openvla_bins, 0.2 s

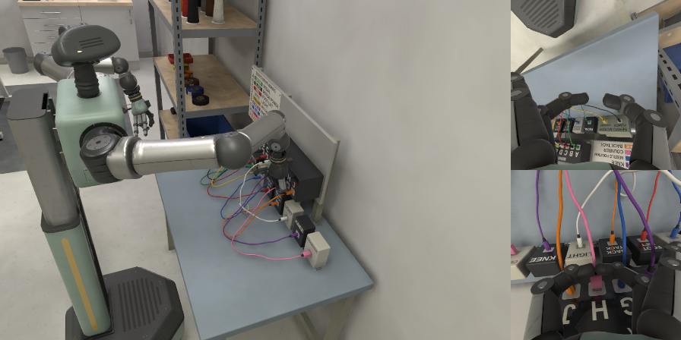R 84 69 1352, 3 73 68, -37 -63 68, 0, tips 0 -10 129, 23 98 133, 0 7 131, -23 96 135. L -510 -203 1691, 29 85 44, 14 -50 86, 18, tips 0 19 129, 23 -101 131, 0 -17 130, -23 -96 135. Base. Camera 1020, 8 -81 -59

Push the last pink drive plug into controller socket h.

130 127 129 128 128 128 0 128 128 128 128 128 128 128 128 128 128 128 128 128 128 128 128 128 128 37 128 128 128 128 128 128 128 128 128 128 128 128 128 128 128
